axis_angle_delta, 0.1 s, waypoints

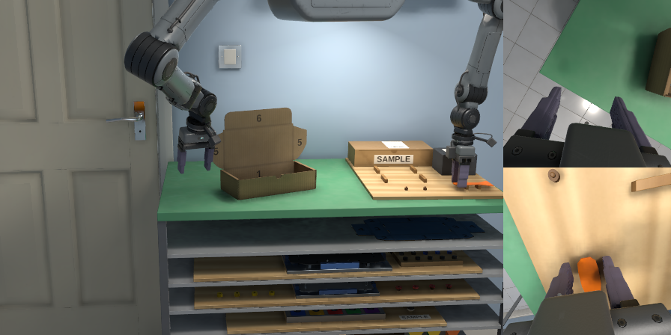R 98 -549 886, 0 0 -100, 92 -38 0, 43. L 278 279 980, 31 1 -95, 2 -100 0, 70. Base. Camera -1400 851 1442, 88 -40 -25, -41 -91 0

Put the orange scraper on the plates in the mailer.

right position: 0.0 0.0 0.0; rotation: -0.50 0.11 0.86 0.6
left position: 0.0 0.0 0.1
base: 0.0 0.0 0.0
